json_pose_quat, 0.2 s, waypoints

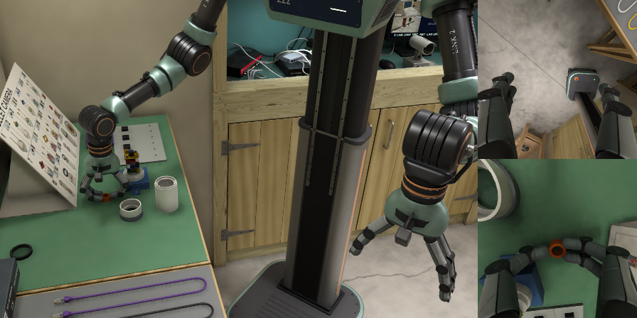R 448 -400 845, 2 -2 -100, 71 -70 3, 18, tips 0 -20 130, 12 15 131, -12 16 131. L 489 382 1089, 0 0 -100, 0 -100 0, 126, tips 0 75 145, 12 -74 147, -12 -74 147. Base. Camera 1090 475 1627, -70 -48 -53, -58 82 3
{"right": {"position": [0.448, -0.400, 0.845], "rotation": [0.014, 0.922, 0.386, 0.007], "gripper": 0.018, "thumb": [0.000, -0.020, 0.130], "index": [0.012, 0.015, 0.131], "middle": [-0.012, 0.016, 0.131]}, "left": {"position": [0.489, 0.382, 1.089], "rotation": [0.000, 1.000, 0.000, -0.001], "gripper": 0.126, "thumb": [0.000, 0.075, 0.145], "index": [0.012, -0.074, 0.147], "middle": [-0.012, -0.074, 0.147]}, "base": [0.000, 0.000, 0.000]}

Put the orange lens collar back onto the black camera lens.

{"right": {"position": [0.448, -0.401, 0.845], "rotation": [0.015, 0.922, 0.388, 0.004], "gripper": 0.014, "thumb": [0.000, -0.021, 0.129], "index": [0.012, 0.012, 0.129], "middle": [-0.012, 0.012, 0.129]}, "left": {"position": [0.490, 0.382, 1.089], "rotation": [0.000, 1.000, 0.000, 0.000]}}
